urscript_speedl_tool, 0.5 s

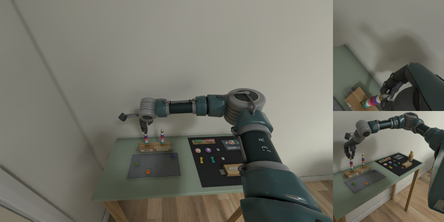R -120 419 468, 1 100 0, -35 0 94, 6, tips 14 36 124, 25 56 126, 6 57 125, -10 42 57, -22 41 52. Base. Camera 574, 0 53 85, 100 0 0

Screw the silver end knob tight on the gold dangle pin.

speedl(in_tool([0.003, 0.001, 0.001, 0.00, 0.01, 1.73]), a=5)
rq_move(255)
set_thumb([0.000, 0.000, 0.000])
set_index([0.000, 0.000, 0.000])
set_middle([0.000, 0.000, 0.000])
set_ring([0.000, 0.000, 0.000])
set_little([0.000, 0.000, 0.000])
set_base([0.000, 0.000, 0.000])
